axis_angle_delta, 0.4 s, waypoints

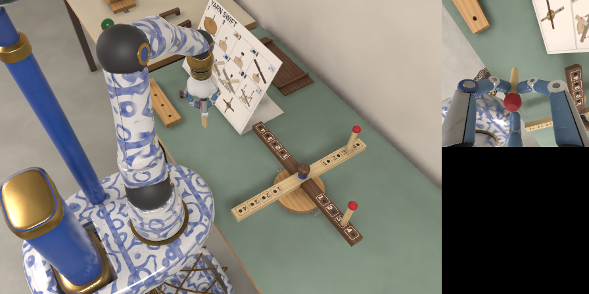R 335 228 184, -1 0 -100, 57 -82 -1, 11, tips 0 -16 131, 10 5 132, -12 7 132. Base. Camera -27 -501 1103, 29 51 -81, 85 -52 -2

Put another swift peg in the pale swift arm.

position: 1.2 -14.3 1.9; rotation: -0.05 0.01 -1.00 4.6; gripper: 0.0; thumb: 0.0 0.4 -0.2; index: -0.6 -0.3 -0.5; middle: 0.7 -0.4 -0.4
base: 0.0 0.0 0.0
